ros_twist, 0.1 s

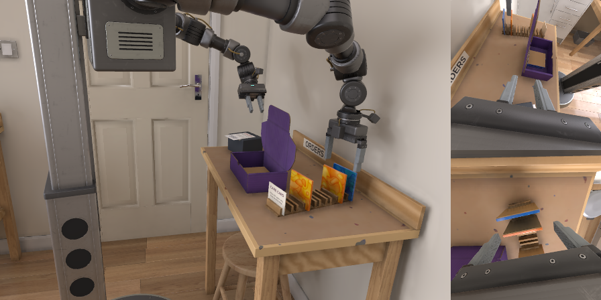R 638 -201 932, -1 0 -100, 5 -100 0, 110. L 574 238 1009, -13 -75 -65, -99 17 0, 35. Base. Camera -64 -917 1260, 38 87 -31, 92 -39 4

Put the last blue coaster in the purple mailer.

right_twist: {linear: {x: 0.082, y: 0.029, z: -0.003}, angular: {x: 0.00, y: 0.00, z: 0.00}}
right_gripper: {position: 0.110}
left_twist: {linear: {x: 0.000, y: 0.000, z: 0.000}, angular: {x: 0.00, y: 0.00, z: 0.00}}
left_gripper: {position: 0.035}
cmd_vel: {linear: {x: 0.000, y: 0.000}, angular: {z: 0.00}}
